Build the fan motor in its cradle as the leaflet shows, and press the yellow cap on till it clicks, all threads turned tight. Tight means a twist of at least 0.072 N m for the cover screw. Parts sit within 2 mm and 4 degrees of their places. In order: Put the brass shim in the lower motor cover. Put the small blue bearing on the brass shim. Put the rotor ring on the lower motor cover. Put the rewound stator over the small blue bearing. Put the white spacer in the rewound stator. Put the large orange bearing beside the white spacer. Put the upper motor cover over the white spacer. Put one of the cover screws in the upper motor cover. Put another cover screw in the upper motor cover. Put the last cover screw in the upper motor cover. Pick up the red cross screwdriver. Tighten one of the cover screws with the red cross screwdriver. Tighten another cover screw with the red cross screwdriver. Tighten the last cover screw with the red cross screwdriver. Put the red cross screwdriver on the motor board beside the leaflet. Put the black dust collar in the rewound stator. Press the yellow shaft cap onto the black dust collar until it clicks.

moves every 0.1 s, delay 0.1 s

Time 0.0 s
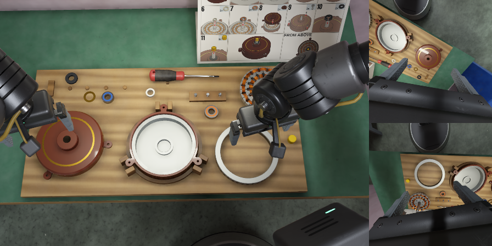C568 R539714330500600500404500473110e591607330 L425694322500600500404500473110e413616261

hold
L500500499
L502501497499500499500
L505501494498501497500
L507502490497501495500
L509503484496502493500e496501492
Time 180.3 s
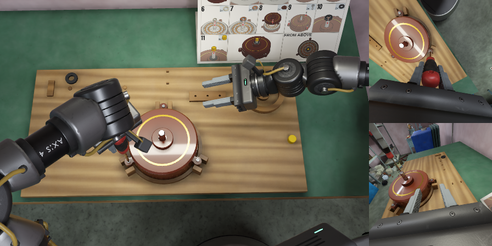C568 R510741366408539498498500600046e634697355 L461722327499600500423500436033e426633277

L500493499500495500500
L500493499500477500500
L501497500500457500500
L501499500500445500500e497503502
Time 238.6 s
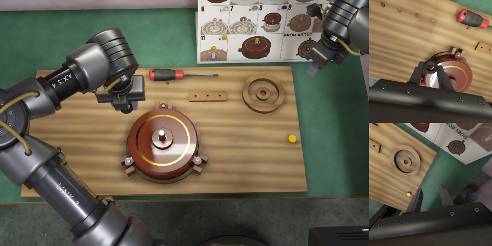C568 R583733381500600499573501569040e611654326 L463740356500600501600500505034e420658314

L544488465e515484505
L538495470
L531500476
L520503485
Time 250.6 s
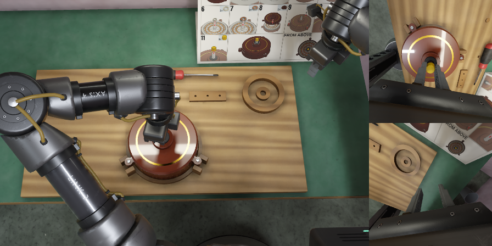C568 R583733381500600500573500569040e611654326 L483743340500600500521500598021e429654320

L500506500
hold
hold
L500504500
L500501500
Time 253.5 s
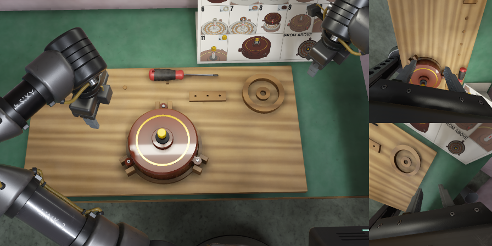C568 R583733382500600499573500569040e611654326 L446724349501600500521500598070e413650298

L494498501e500499499
Le501499500
hold
L500500500
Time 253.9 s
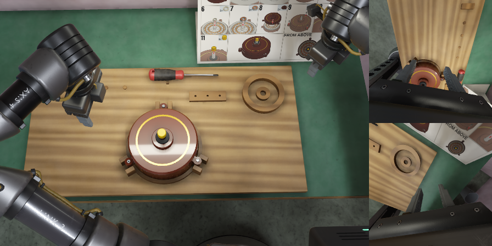C568 R583733382500600499573501569040e611654326 L443724349501600500521500598070e412650297

hold
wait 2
L501500501
hold
hold
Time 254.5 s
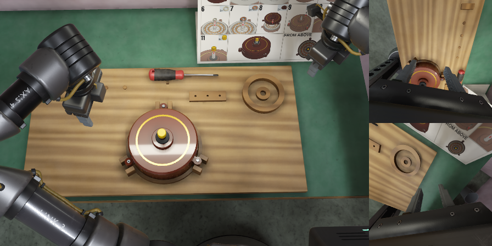C568 R583733382500600499573501569040e611654326 L443724349500600500521500598070e412650297

hold
hold
hold
hold
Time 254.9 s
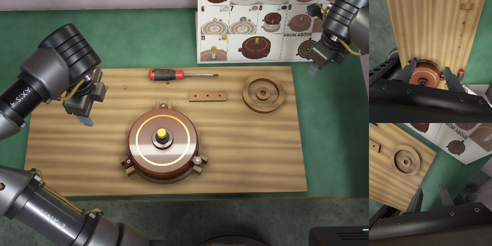C568 R583733382500600499573501569040e611654326 L443724350500600500521500598070e413650297

hold
hold
hold
hold
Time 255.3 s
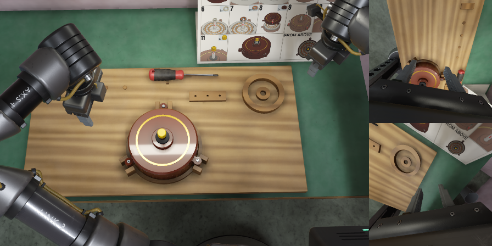C568 R583733382500600499573501569040e611654326 L444724350500600500521500598070e413650297

done
